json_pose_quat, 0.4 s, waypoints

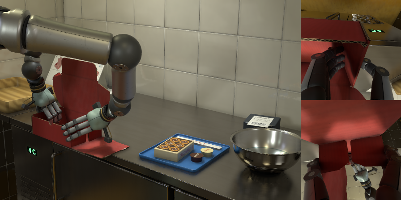R 502 -89 50, 1 82 -58, -100 5 6, 126, tips 0 -85 139, 23 83 141, 0 88 137, -23 86 139. L 500 119 38, 29 0 -96, 2 100 1, 29, tips 0 24 144, 23 -25 146, 0 -23 146, -23 -22 146. Base. Camera -558 -1325 632, 73 63 -28, 65 -76 0
{"right": {"position": [0.502, -0.089, 0.050], "rotation": [0.314, -0.599, 0.655, 0.337], "gripper": 0.126, "thumb": [0.000, -0.085, 0.139], "index": [0.023, 0.083, 0.141], "middle": [0.000, 0.088, 0.137], "ring": [-0.023, 0.086, 0.139]}, "left": {"position": [0.500, 0.119, 0.038], "rotation": [0.148, 0.010, 0.989, 0.001], "gripper": 0.029, "thumb": [0.000, 0.024, 0.144], "index": [0.023, -0.025, 0.146], "middle": [0.000, -0.023, 0.146], "ring": [-0.023, -0.022, 0.146]}, "base": [0.000, 0.000, 0.000]}

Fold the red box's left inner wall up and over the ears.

{"right": {"position": [0.503, -0.089, 0.047], "rotation": [0.313, -0.598, 0.657, 0.336], "thumb": [0.000, -0.069, 0.146], "index": [0.023, 0.070, 0.146], "middle": [0.000, 0.084, 0.140], "ring": [-0.023, 0.072, 0.146]}, "left": {"position": [0.499, 0.125, 0.033], "rotation": [0.181, 0.011, 0.983, -0.023], "gripper": 0.007, "thumb": [0.000, 0.016, 0.142], "index": [0.023, -0.018, 0.145], "middle": [0.000, -0.018, 0.146], "ring": [-0.023, -0.017, 0.146]}}
